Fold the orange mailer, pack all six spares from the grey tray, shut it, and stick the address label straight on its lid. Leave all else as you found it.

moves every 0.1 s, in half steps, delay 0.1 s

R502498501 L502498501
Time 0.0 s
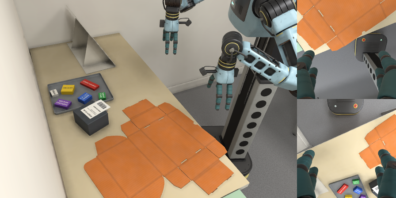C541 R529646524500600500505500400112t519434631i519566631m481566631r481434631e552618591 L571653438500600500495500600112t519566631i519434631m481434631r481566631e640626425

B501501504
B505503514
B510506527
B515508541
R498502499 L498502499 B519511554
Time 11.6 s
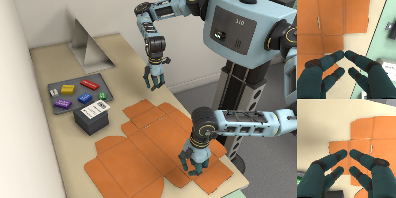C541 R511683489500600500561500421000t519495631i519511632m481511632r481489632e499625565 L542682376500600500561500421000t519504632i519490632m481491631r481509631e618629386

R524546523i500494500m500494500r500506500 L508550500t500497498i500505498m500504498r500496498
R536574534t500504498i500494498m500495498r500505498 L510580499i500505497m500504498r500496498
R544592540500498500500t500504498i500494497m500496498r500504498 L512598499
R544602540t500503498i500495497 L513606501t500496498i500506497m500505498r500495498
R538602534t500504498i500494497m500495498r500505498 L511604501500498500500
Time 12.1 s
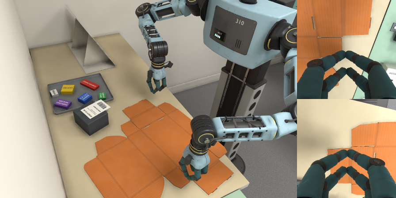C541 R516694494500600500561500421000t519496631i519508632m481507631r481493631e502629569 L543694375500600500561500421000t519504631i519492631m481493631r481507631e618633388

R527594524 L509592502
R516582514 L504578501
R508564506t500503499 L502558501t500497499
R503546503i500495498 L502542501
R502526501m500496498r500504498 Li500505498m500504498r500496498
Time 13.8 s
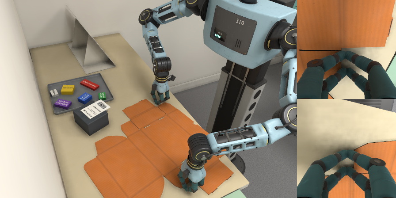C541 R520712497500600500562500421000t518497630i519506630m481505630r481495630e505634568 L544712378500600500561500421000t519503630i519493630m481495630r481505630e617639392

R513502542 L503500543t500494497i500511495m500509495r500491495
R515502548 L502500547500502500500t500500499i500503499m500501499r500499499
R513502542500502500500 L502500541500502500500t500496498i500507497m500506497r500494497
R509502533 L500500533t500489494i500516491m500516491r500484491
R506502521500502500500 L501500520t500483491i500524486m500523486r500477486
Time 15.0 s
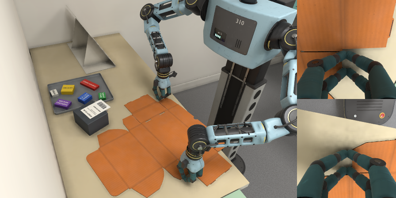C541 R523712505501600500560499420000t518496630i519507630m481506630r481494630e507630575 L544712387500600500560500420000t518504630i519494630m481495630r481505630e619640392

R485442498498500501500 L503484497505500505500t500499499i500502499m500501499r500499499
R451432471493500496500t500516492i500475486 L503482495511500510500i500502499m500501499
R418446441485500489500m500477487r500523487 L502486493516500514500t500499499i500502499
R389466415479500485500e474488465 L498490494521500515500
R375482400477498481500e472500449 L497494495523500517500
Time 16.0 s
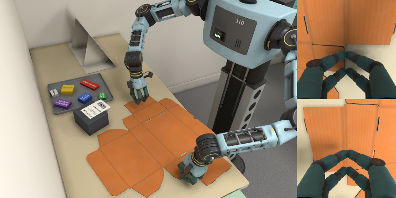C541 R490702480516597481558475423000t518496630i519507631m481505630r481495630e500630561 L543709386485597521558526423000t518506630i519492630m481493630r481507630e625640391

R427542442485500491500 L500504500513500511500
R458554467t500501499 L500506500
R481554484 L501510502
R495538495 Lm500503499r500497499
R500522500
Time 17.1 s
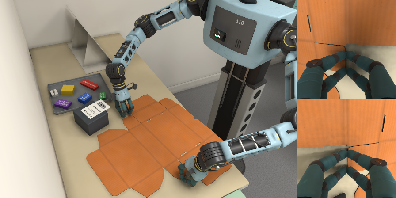C541 R478711471521594473557466425000t518495630i519508630m481507630r481493630e500635550 L542711386479594527557534425000t518506630i519492630m481493630r481507630e625641392

R514508496 L494508510i500503499
R514504492 L491504515
R513502488 L491502515
R513500486t500505498i500493497m500493497r500506497 L491500515
R510498489t500511495i500483492m500484492r500515492 L495496512r500497499
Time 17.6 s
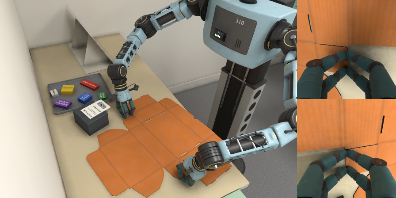C541 R480712470520594472556465425000t518495630i519508630m481507630r481494630e501636550 L541712388480594527556534425000t518506630i519492630m481493630r481507630e624641393

R508492492t500516491i500476486m500477486r500523486 L496492509t500491496i500512494m500512494r500488494
R509486494t500519491m500477486 L498486507t500482492i500521488m500521488r500479488
R509478494 L496476507t500480491i500523487m500522487r500475486e500490492
R510466491t500520491m500478487 L494466510e501486489
R512458489i500480488m500479488r500522488 L493456514t500480490i500520488m500520488r500476486
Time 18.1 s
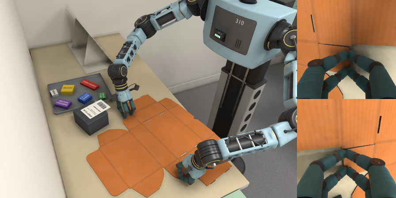C541 R480711469520594473557466425000t518494631i519504629m481505630r481495630e500636550 L541710388480594527557533424000t518506631i519496629m481496629r481507630e624641392

R516448481t500516493i500485492m500484492r500516492 L487448522t500484493i500515492m500515492r500482491
R520442474t500513496i500491497m500490496r500510496e488480495 L483444529t500487495i500509496m500509496r500488495
R530442463t500510497i500494498m500493498r500507498 L475444538t500490497i500505498m500505498r500492497
R536446456m500493497 L467446548
R545456443 L457456559
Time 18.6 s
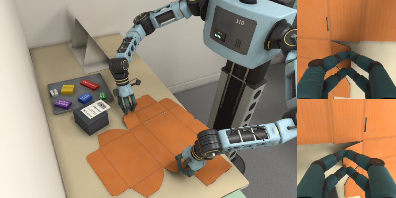C541 R483700466520594473557467425000t519493633i519505630m481506631r481494631e498632550 L538699391480594526556533424000t518507632i519495630m481495630r481507631e623637390

R553468433 L452468568t501491496
R557484425502500501500t500508496i500492496m500491496r500509496 L445486574498500499500i500509496m500508497r500490496
R560502422508500506500t500507496i500489495m500490495r500510495 L444502579493500496500t501493496i500511495m500509496r500489495
R560520422513502511500i500487494m500489495 L444520579487500491500t501493497i500513494m500510495r500488494
R557534425518502514500t500499500i500494497m500497498r500503498 L447534576482498488500t500493497i500515493m500512494r500487493
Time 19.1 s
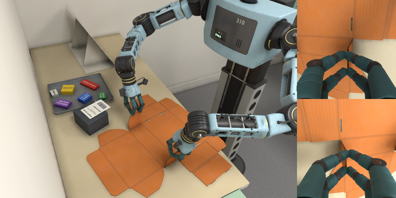C541 R492693453519595475557468424000t519500629i519510632m481506631r481494631e498632539 L529693404482595525556531423000t518502629i519491631m481495630r481506631e613638392

R551546435519502516500t500497501 L454548568482498486500i500517492m500513493r500486493
R543556443516500514500r500503498 L460556560482500486500t500492497
R533562458511500512500t500501499i500484493m500488494r500511494 L470562545485500491500t501498500i500512496m500507497r500492497
R523562471t500504497i500479490m500483491r500516491 L480562534t501498499i500514495m500508497r500491496
R516544481t500508496i500480490r500516491 L487544522t500495497i500515494m500510496r500489495
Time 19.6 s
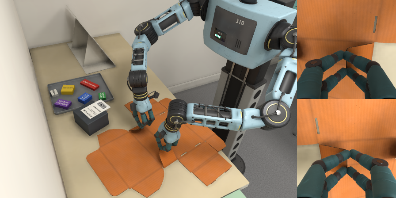C541 R501702442512598485559481421000t519498629i519509631m481506630r481494630e502636524 L520702415490598515559518421000t518502631i519491631m481495630r481506631e601641400

Rt500509495i500482490m500483491r500516491 L495524514t500493496i500514494m500511495r500487494
R506508498t500510495i500481489m500482490r500517490 Lt500491495i500515493m500512494r500486493
Rt500511494i500479488m500481489r500519489 Lt500490495i500516492m500513493r500485492
Rt500512494i500478488m500480488r500520489 Li500517492m500515493r500484492
Rt500513493i500476487m500478487r500521488 Lt500489495i500518491m500516492r500483491
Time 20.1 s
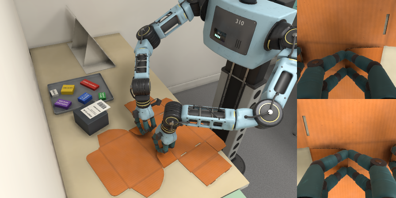C541 R502707440511598486559482421000t519497629i519508630m481505630r481495629e504637523 L519706417490599514559517421000t518503631i519493631m481495630r481506631e601642402

Rt500514493i500475486m500477486r500522487 Lt500488494i500519490m500517491r500482490
Rt500508497i500484492m500485493r500514493 Lt500487493i500521489m500518490r500481489
R502506499t500501500i500494497m500495498r500504498 L501506502i500522488m500519489r500479488
R503516497t500507497i500486493m500488494r500512494 L499516504t500486492i500523487m500520488
R505524497t500513493i500477487m500479487r500521488 L498524507t500485491i500524486m500521487r500477486
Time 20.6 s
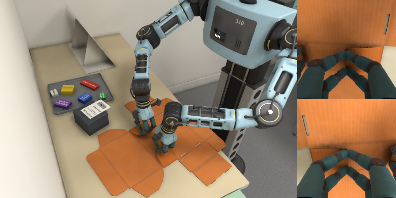C541 R502707440511598486559482421000t519497630i519508631m481506630r481494630e504637523 L519707417489598514559517421000t518503631i519493631m481495630r481506631e600642402

R505520497t500515492i500475485m500477486r500523486 L499522504i500525485m500522486
R502500501 L502500501t500485491r500476485
R500468506i500475485r500522487 L505468497
R489438520497500497500 L514440484504500501500
R473414538492500494500i500474485m500477486e463466557 L528414464510500506500
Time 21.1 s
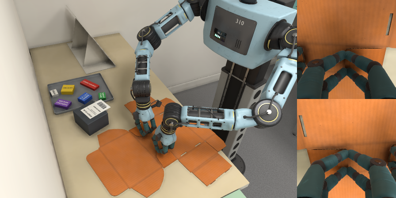C541 R502706440511598485559482421000t519498629i519508631m481505630r481495630e503637523 L519706417489598514559518421000t518503630i519493631m481496630r481506630e601642401

R457412559487500489500 L544412445515500511500
R449424573481500484500 L557424432521500515500
R449436573479500485500 L556438430521500515500
R455446565482500486500 L550446437518500512500
R482456565 L556456463512502507500
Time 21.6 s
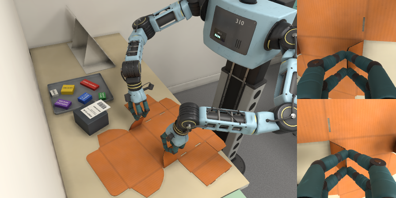C541 R494692451518595475557469424000t519498629i519508631m481505630r481495630e498632540 L528692405481595525557531424000t518503630i519493631m481496630r481506630e615639392

R520470577 L580468498e582482474
R559484598 L611482531e607480476
R588492618 L638490555
R606494629 L654496567t500488493i500521488m500518489r500480489
R614496636i500475485 L661496572502500499500t500494497i500511494m500509495r500490495
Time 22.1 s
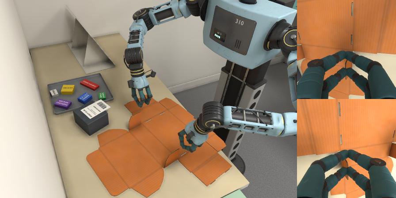C541 R501688467519594472556466425000t519498629i519508631m481505630r481495630e498629556 L544688408479594527556534425000t518503630i519493631m481496630r481506630e630636388

R610504639t500508496i500483491m500486492r500514493 L663504569t500500499i500503498m500501499r500498499
R605518640t500501499i500493497m500496498r500504498 L663516561m500501499
R590540638t500499500i500497498m500499499r500501499 L657540548i500503498m500501499r500498498
R569568629r500501499 L644568531
R547588608 L618588517
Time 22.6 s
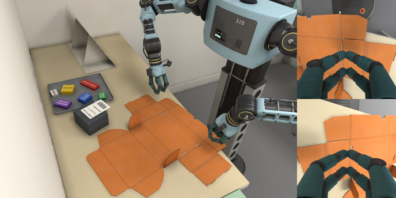C541 R521693495519594472556466425000t519495630i519508631m481507630r481494630e507618583 L577692420479594527556534425000t518505630i519492630m481494630r481507630e660618389

R528600575 L582598506
R514594546 L548594502
R508580523 L523580500r500497499
R504556509 L510558499
R503532505
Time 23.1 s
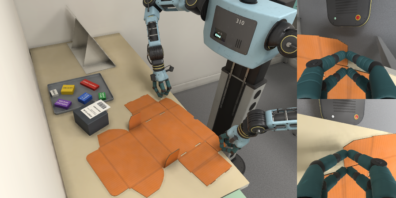C541 R524708505521594472556466425000t519495630i519508631m481507630r481493630e510618587 L588708420479594528556535425000t518505630i519492630m481494630r481507630e664618390

hold
Lm500503499
hold
Rm500497499
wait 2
R501504498 L499504502
R503510495r500503499 L497508505
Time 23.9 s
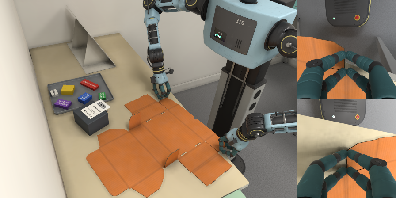C541 R525711505520594473556466425000t519495630i519508631m481507630r481493630e510621586 L588711420479594528556534425000t518505630i519492630m481494630r481507630e663620391

R506510490 L494510508i500503499
R509506487 L493506512r500496499
R513502486 L491502515
R513500486t500507497i500487494m500488494r500511495 L491498515
R512498489t500513493i500478488m500479488r500519489 L493496512
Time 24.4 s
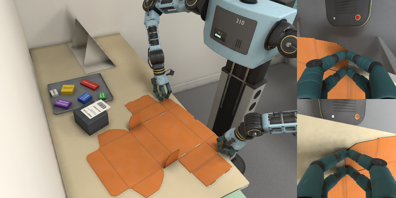C541 R526712503520594473556466424000t519495630i519508630m481507630r481494629e510623584 L586712422480594528556534425000t518505630i519492630m481494630r481507630e662623391

R508492492t500516492i500476486m500477486r500522487 L494492508t500494498i500508497m500507497r500492497
R509486494t500518491r500522487 L496486507t500485494i500517491m500516491r500483491
R507478494t500519491i500478487m500478487 L496478507t500479490i500523486m500523486r500475485
R508466492m500478487 L494466510i500521487
R512458489r500522488 L493458514t500480490i500519488m500520488r500477486
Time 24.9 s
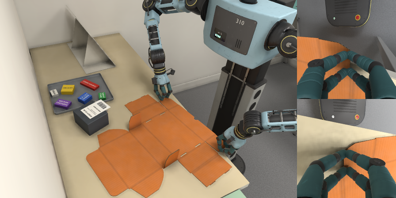C541 R526710503520594474556467424000t519494631i519505630m481505629r481495629e510622585 L586709422480594527556533424000t518506631i519496629m481496629r481507630e662622391

R516448483t500516494i500484492m500483492r500517492 L487448522t501484493i500514493m500514493r500483491
R523444476t500512496i500490496m500489496r500511496 L482444527t501488496i500508497m500508497r500489495
R530442463t500510497i500494497m500493497r500506497 L475442538t500490497i500505498m500505498r500492497
R536446456m500493497r500507497e486512477 L467446548
R545454443i500493497r500507497 L459454558i500506498
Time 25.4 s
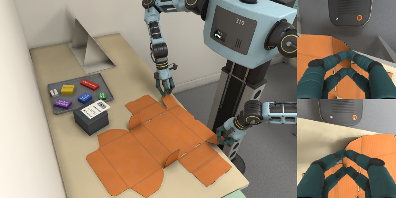C541 R529699499520594474557467424000t519493632i519506631m481506631r481494630e509620584 L583698426480594527556533424000t518507632i519495630m481495630r481507631e662620390

R553466433 L452468568t500490496
R559484425501500502500t500508496i500491496m500491496r500509496 L447486574498498499500t501491496i500508497m500508497r500490496
R560502422505500505500t500506497i500488494m500490495r500510495 L442502579493498496500t501492496i500511495m500509496r500489495
R558518423513502511500t500505498i500485493m500489495r500511495 L444518579485498491500i500514494m500510495r500488494e404612527
R555532426516502514500t500504498i500483492m500488494r500512494 L445532576480498489500t501494498i500516493m500512495r500487494e392608538
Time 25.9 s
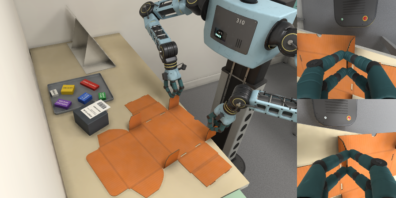C541 R539694486519595476557470424000t518501628i519511632m481506631r481494630e505632571 L573693439483595525557530424000t518500629i519490632m481495630r481506631e651635392

R551546433519502516500t500504498i500481491m500486493r500513493 L452546568480500487500t500496499i500512495m500507497r500492496
R543554443516500514500t500502500i500486495m500492496r500508497 L459554558480500489500t500499500
R534560456511500512500t500502501i500487495m500493497r500507497 L468562545485500491500t500498499i500514494m500508496r500490495
R523560469 L479560532i500516494m500509496r500489495
R514546484t500500499i500485494m500491496 L489546520t500497498i500517493m500511495r500488494
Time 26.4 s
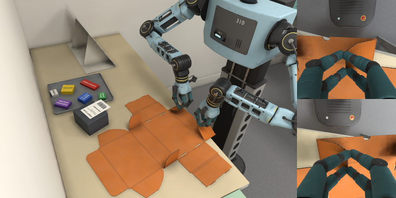C541 R547704475511598486559482421000t519499631i519510632m481506631r481494630e508645551 L565703450490598514559518421000t518502630i519491631m481495630r481507631e635650400

Rt500503498i500488495m500492497 Lt500493496i500516493m500512494r500486493
Rt500505497i500486494m500490495r500510496 Lt501491495i500516492m500513493
Rt500507496i500484493m500488494r500512494 Lt501490495i500517491m500514493r500484492
Rt500508496i500483492m500486493r500513494 Lt500489495i500518491m500515492r500483491
Rt500509496i500482492m500485493r500514493 Lt500489494i500520489m500516491r500482490
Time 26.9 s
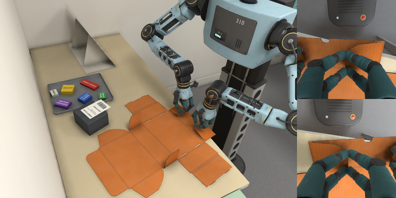C541 R548707474511598486559482421000t519498630i519508632m481506631r481495630e509647550 L565706451490599514559517421000t518503630i519492631m481495630r481506631e634651401

Rt500509495i500482491m500484492r500515492 Lt500488494i500521489m500517491r500481490
Rt500510495i500480490m500483491r500516491 Lt500487493i500522488m500518490r500480489
Rt500504498i500489495m500492496r500508496 L500502500i500523487m500520489r500479488
Rt500501499i500495497m500497498r500502498 Lt500486492i500524486m500521488r500478487
Rt500500499 Lt500485492i500525485m500522487r500477486
Rm500497498 Lr500476486
Ri500495498r500503499
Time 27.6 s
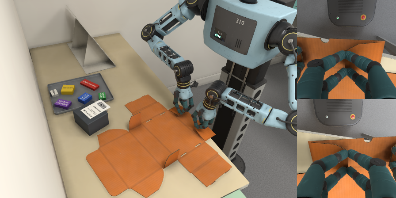C541 R548707474511598486559482421000t519496630i519508631m481506630r481493630e509647550 L564707451490599514559517421000t518503630i519492631m481496630r481506631e634651401

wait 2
R502512499 L499512504
R503522497 L498522507
R505526497 L498526507
R503514497t500507496i500487493m500488494r500512494 L499514504
R501484502t500513493i500478487m500479488r500520488 L503484497
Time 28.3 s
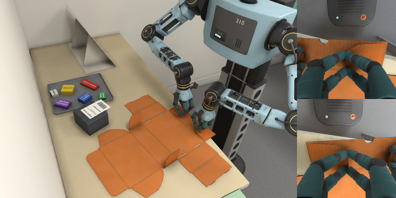C541 R548709473511598486559482421000t519496630i519508631m481507630r481494630e510648550 L564709451490599513559517421000t518503630i519492631m481496630r481506630e633652402

R494454510t500515492i500475485m500477486r500523487 L508456492502500501500
R478426528495500495500 L522426472507500504500
R465412548487500491500 L538412455513500509500
R454420568482500488500 L550418437518500512500
R447432576479500485500t500515493i500475486m500477487 L556432430521502515500
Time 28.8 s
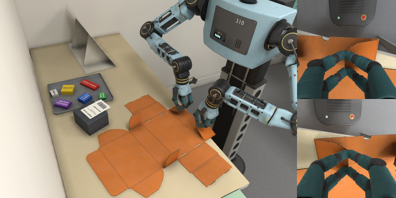C541 R546701476512598484558479422000t519497629i519507630m481505630r481495630e507644555 L566701448488598516559520422000t518502630i519492631m481496630r481506631e637648398

R452442570482500486500 L551442435518502514500
R453450558487500489500 L542448439513502511500
R432462549t500508495i500483491m500485492r500514492 L527462421508500506500
R401476542495498497500t500502499i500493497m500495498r500504498 L514476393
R367488543t500499500i500496498m500499499r500501499 L505488360t500491495i500517491m500514492r500484491
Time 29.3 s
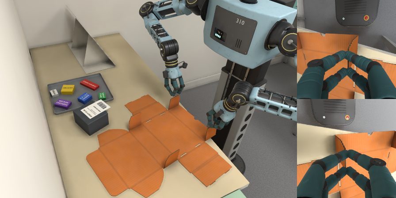C541 R536689488520594473556467424000t519498630i519508631m481505630r481495630e505627576 L575689436480594527556533424000t518502630i519492631m481496630r481506631e655628390

R346494544 L499492339t500498499i500507497m500504498r500495497
R335502549i500496498 L501502328t500500499i500504498m500501499r500498498
R336516551 L502514326m500501499
R350546551 L508544341i500504498
R370574550 L512574363
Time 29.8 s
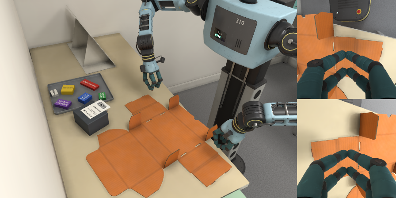C541 R508689497521594472556465425000t519495630i519508631m481507630r481493630e507615584 L575689406480594528556534425000t518505630i519492631m481494630r481507630e660617388

R407596541 L514598401t500498499r500497499
R442604530 L513606439
R472594518e493536475 L509596471
R490576509 L508576490i500503498
R501548504m500497499 L504548499
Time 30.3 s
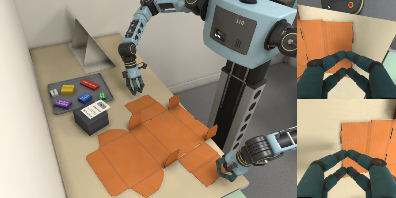C541 R489707504522594472556465425000t519495630i519508631m481507630r481493630e506621581 L577706386479594528556535425000t518505630i519492631m481494630r481507630e656625389

R503526503
L502510501t500499500
Rr500503499 Lr500496499
hold
hold
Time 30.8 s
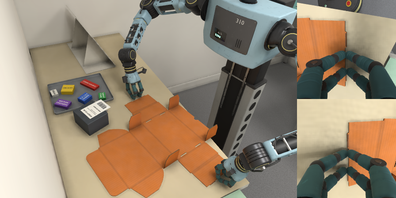C541 R489711504521594472557465425000t519495630i519508631m481507630r481493630e506622580 L577711386480594527556534425000t518505630i519492630m481494630r481507631e655627389

R503504497 L497504505
R505508495 L494508508t500498499m500503499
R508508490 L491508513
R511506487 L491504513i500504499
R513502486 L491502515
R513500486t500507496i500487494m500488494r500511495 L491500515
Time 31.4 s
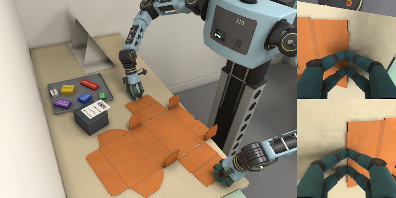C541 R490712503521594472557466425000t519495630i519508631m481507630r481494630e506623579 L576712388480594527556534425000t518505630i519492631m481493630r481506630e654628389

R510498491t500513493i500478488m500479488r500520489 L493498512t500495498i500508496m500507497r500493497
R508492492t500516492i500476486m500477486r500523487 L494494510t500489494i500517491m500516491r500484491
R507486494t500518491 L496488509t500480491i500524486m500523486r500476486
R507478494t500519491 L496478509
R508466492m500478487 L495466512
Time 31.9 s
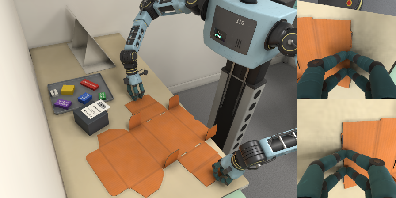C541 R491711502520594473557466425000t518494630i519505630m481505630r481495630e506623579 L575711389480594527556533424000t518506631i519496629m481496629r481506630e654627389

R512458489 L493458514502500501500
R514450484495502497500t500516493i500483491m500484491r500517491 L489450520505500505500t500482491i500517491m500517491r500481489
R519444477490502494500t500512496i500489495m500490495r500511495 L484446525510500508500t501486494i500511495m500511495r500486494
R523444471482502488500t500509498i500494498m500494498r500507498 L479446532518500512500t501490496i500505498m500505498r500492497
R528450466475500482500t500510497i500493497 L475450538525500518500t500490497m500506498
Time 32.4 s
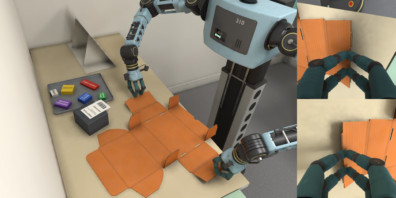C541 R492703500521594471556465425000t519493632i519505630m481506630r481494630e506619581 L574702390479594528555535425000t518507632i519495630m481495630r481506631e656624388

R531460461466500474500t500511496m500493497 L472462542533500524500
R533472458461500469500t500509496m500492497 L472474542539498529500t500491496i500507497m500507497
R531486461458500467500t500509496i500491496m500490496r500509496 L473488540541498531500i500509496m500509496r500490495
R528496466461502471500t500508496i500489495m500489495r500510495 L476496535541498529500t501493497i500512495m500510496r500489495
R522502474467502478500t500504498i500491496m500493497r500506497 L482500527531498525500t501493497i500514494m500511495r500488494
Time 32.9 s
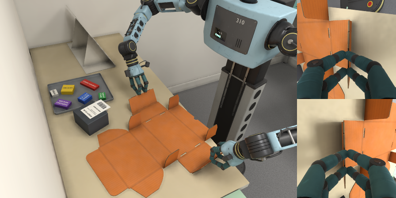C541 R497695493536581453549441436000t518497630i519508631m481506631r481495631e507620582 L568695397465581547548558435000t518503630i519492631m481495630r481506631e657624389

R516504481476502486500t500501499i500494497m500496498r500503498 L489504520523498517500t501492496i500515493m500512494r500487493
R510504489485502491500t500506497i500485493m500488494r500511494 L493504514513500511500i500517492m500513493r500485493
Rt500508496i500482491m500485492r500515492 Lt500491495i500518491m500514492r500484492
Ri500480490m500483491r500516491 Lt500490495i500519490m500516492r500483491
Rt500510495i500479489m500482490r500517491 Li500520489m500517491r500482490
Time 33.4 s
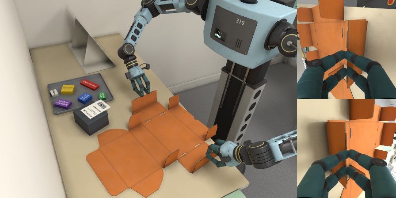C541 R500695490543571444542429443000t518498629i519509631m481506630r481495630e507621582 L566694400458571557542571443000t518502630i519492631m481495630r481506631e657627390

Ri500478489m500481490r500518490 Lt500489494i500521489m500518490r500481489
Rt500511494i500477488m500480489r500519489 Lt500488493i500522488m500519489r500480488
R500500500500500500500t500512494i500476487m500479488r500520489 L500500500t500487493i500523487m500520489r500479488
Rt500513493i500475486m500478487r500521487 Li500525487m500521488r500478487
Ri500474486r500522487 Lt501486492i500526485m500522487r500477486
Rt500513492i500474485m500478486r500522486 L501500502r500476486
Ri500475485 L501500502
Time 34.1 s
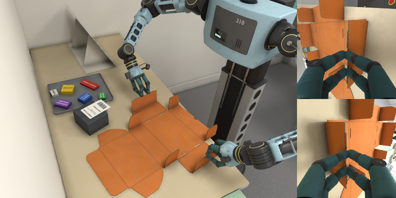C541 R500695490543570444542429443000t518498629i519508631m481505630r481495630e507621582 L566694400458571557542571443000t519502630i519492631m481496630r481506630e657627390

R501500502t500512492i500476485m500479486r500521486
Rt500511492 Li500525485r500477486
Ri500477485m500480486r500520486 Lt500486491i500524485m500521486
R502500499t500511493i500478486m500481487r500519487 Lt500487491m500520486r500478485
Ri500481488m500483488r500517488 Lt500488491i500523485
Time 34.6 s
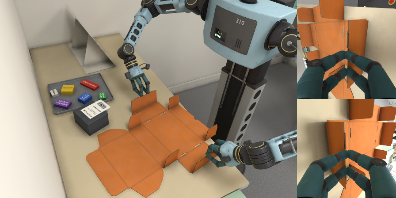C541 R500695491543571443542429443000t518497628i519507630m481505629r481495629e507621582 L566694400458571557542571443000t519503630i519493630m481496629r481506630e657626390

R501500502t500507496i500488493m500489493r500511493 Lt500488492i500522486m500519487r500479486
Rt500503498i500494496m500496497r500504497 Lt500487493i500518488m500516489r500482488
R501500502t500501500i500497498m500499499r500501499 Lt500491496i500512493m500510494r500488493
Rt500501500i500497498m500499499 Lt500496499i500505497m500503498r500495497
Rt500498500 Lt500498499i500503498m500501499r500498498
Lt500499499i500503498m500501499
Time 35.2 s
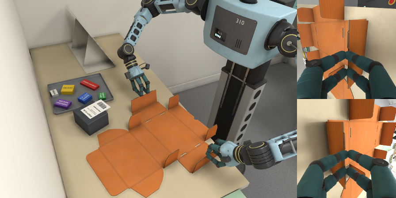C541 R499694491543571443542429443000t518496629i519509629m481507629r481493628e507621582 L566694400458571557542571443000t518503629i519492630m481494629r481507629e657626390

Rt500495500i500500499m500501500r500499500 Lt500503500i500500499m500498500r500501500
Rt500488502i500507502m500508502r500492502 Lt500511501i500493501m500491501r500508501
Rt500484503i500512503m500512503r500488503 Lt500516502i500489502m500487502r500512502
Ri500510502 L501500502i500491502m500490502
Rt500488504i500505501m500505501r500491503 Lt500512503i500495501m500495501r500508503
